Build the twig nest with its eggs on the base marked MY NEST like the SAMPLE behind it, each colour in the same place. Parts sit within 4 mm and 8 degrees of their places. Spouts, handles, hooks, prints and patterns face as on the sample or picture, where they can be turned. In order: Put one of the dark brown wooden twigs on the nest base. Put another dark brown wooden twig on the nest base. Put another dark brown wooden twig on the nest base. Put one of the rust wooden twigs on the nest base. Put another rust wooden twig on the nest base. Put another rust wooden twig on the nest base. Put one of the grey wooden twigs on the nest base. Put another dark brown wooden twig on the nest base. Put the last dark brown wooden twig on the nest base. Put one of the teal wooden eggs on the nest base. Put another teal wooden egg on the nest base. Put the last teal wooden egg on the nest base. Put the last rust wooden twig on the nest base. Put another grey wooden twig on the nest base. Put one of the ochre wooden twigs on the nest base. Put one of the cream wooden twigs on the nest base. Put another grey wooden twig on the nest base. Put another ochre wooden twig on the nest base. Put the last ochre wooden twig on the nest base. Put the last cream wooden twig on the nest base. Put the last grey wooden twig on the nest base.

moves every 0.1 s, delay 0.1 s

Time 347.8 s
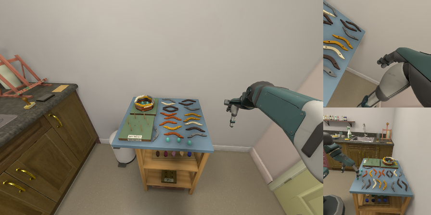C537 R587602364500600500531500595096t515488623i521606624m504606625e553535253 E518538

hold
E510506
E535520
E568539
E600558
E620569
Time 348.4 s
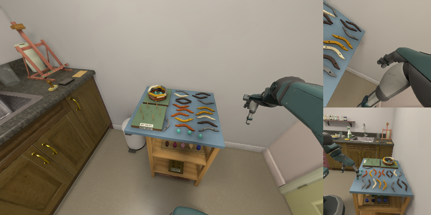C543 R609600349500600500547500588096t515488623i521606624m504606625e557533245 E528543

E623571
E607562
E576544
hold
hold
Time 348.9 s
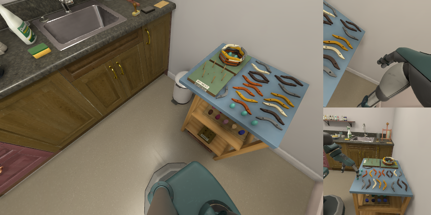C562 R655594277500600500587500550096t515488623i521606624m504606625e556527217 E560562

hold
hold
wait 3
R500498500
R500494500e500494500
R500487500e500486500
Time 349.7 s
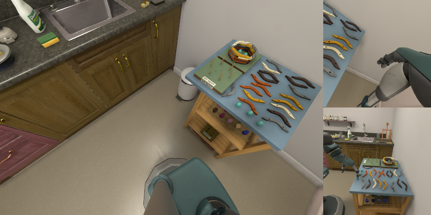C563 R657593272500600500589500546096t515488623i521606624m504606625e555527215 E562563

R500481500e500480500
R500476500e500479500
R500475500e499479500
R500476500e499479500
R500478500e500479500
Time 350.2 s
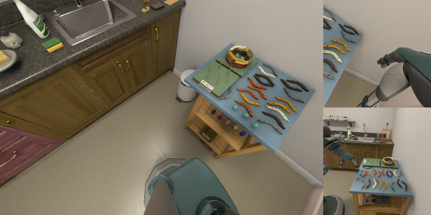C563 R657592272500600500589500546096t515488623i521606624m504606625e555527215 E562563

R500479500e500479500
R500480500e500479500
R500480500e500479500
R500480500e500479500
R500479500e500479500
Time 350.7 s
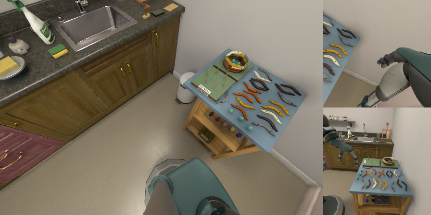C563 R657592272500600500589500546096t515488623i521606624m504606625e555527215 E562563

R500479500e500479500
R500479500e500479500
R500482500e500479500
R500487500e501480500
R500494500
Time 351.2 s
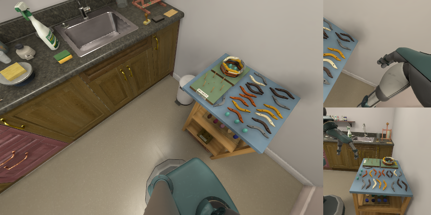C563 R657592272500600500589500546096t515488623i521606624m504606625e555527215 E562563

hold
hold
hold
hold
R497501504500499500500
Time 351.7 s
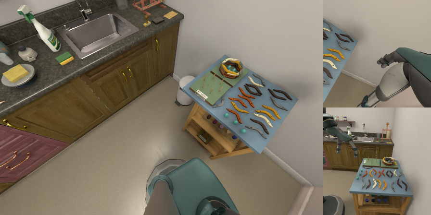C563 R657593272500600500589500546096t515488623i521606624m504606625e555527215 E562563

R492502510500497500500
R484505518500494500500
R477508526500492500500
R472510531500491500500
R468510533500490500500
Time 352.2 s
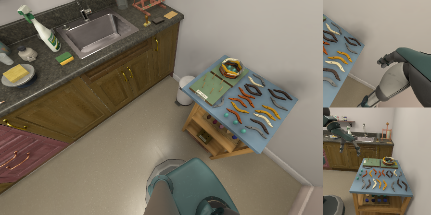C563 R649596281500600499584500555096t515488623i521606624m504606625e554527215 E562563

R465510532500490500500
R464511531500490500500
R463511530500490500500
R461511529500489501500
R459510528500489501500
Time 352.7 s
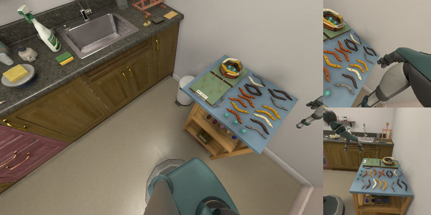C563 R631602297501600499571500570096t515488623i521606624m504606625e551526215 E562563

R459511526501489500500
R458511524501490500500
R457511522500489501500
R456512520500489501500
R456511519501489500500
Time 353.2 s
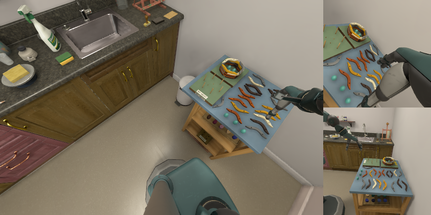C563 R610608309501600499556500583096t515488623i521606624m504606625e549526214 E562563

R455511516501489501500
R453511514500489501500
R453511513500489501500
R454512511500489501500
R455511508500489500500
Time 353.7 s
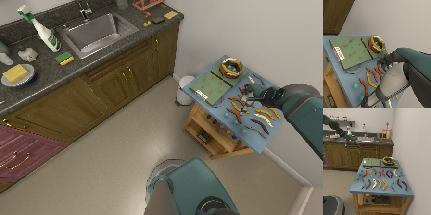C563 R586615316501600500537500593096t515488623i521606624m504606625e548526214 E562563

R459510505500490500500
R469507503500493501500
R480505502500496501500
R489502502
hold
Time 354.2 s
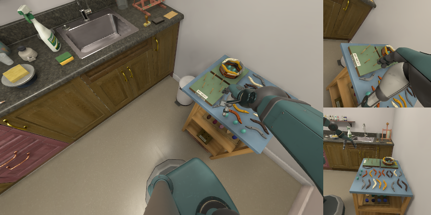C563 R571619318500600500525500597096t515488623i521606624m504606625e547526213 E562563

hold
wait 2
B500500497
B500500491
B500500484
B500500478
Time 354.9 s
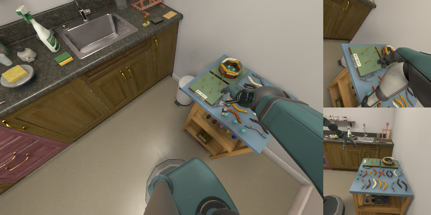C563 R570619318500600500525500597096t515488623i521606624m504606625e547526213 E562563

R501500500 B500500472
B500500466
B500500461
B500500456
B500500450
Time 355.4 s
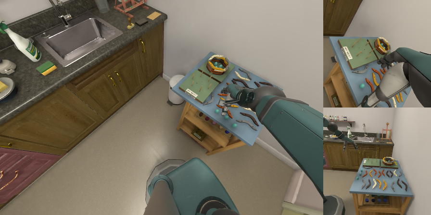C563 R570619318500600500525500597096t515488623i521606624m504606625e547526213 E562563

B500500445
R501500499 B500500440
B500500436
B500500431
B500500428
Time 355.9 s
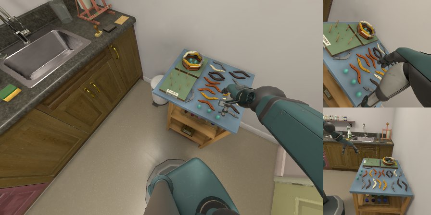C563 R570619318500600500525500597096t515488623i521606624m504606625e547526213 E562563

B500500425
B500500423
B500500420
B500500418
B500500416
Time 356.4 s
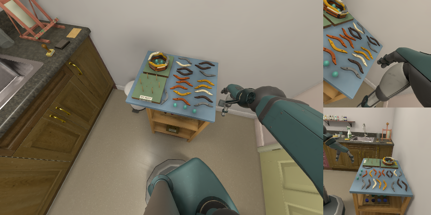C563 R570619318500600500525500597096t515488623i521606624m504606625e547526213 E562563

B500500414
B500500414
B500500414
B500500414
B500500415
